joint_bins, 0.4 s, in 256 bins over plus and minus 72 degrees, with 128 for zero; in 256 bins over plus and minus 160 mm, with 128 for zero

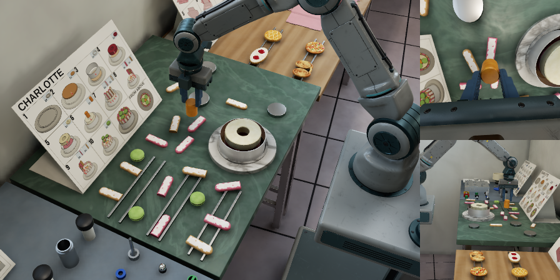R joints 17 37 23 92 -17 53 -77, 613 -15 122, 1 0 -100, -100 3 -1, 33. Torso joints 538. Base. Camera 157 898 1065, 27 -62 -74, -92 -39 -1

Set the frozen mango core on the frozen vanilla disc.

135 103 132 163 136 117 129 72 128 128 128 128
